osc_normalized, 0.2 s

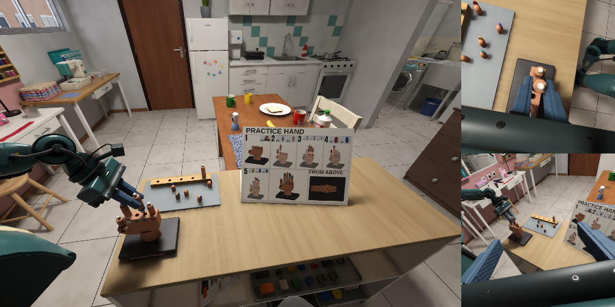R 299 -150 516, 42 84 -35, 90 -43 3, 110. L 329 366 196, 23 -46 -85, -90 -44 0, 17. Base. Camera 112 27 581, 77 25 -59, 31 -95 0

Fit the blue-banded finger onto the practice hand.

[0.000, 0.000, 0.000, 0.000, 0.000, 0.000, -1.00, -0.006, -0.002, -0.003, 0.000, 0.000, 0.000, 0.99, 0.000, 0.000, 0.000]
